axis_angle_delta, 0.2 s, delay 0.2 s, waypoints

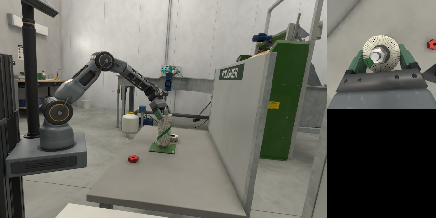R 611 16 959, 28 -59 -76, -90 -43 0, 77. Base. Camera 142 -941 1184, 43 89 -17, 90 -42 7

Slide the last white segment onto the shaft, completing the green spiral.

position: 0.0 0.0 0.0; rotation: -0.37 0.21 0.91 0.6; gripper: 9.4
base: 0.0 0.0 0.0
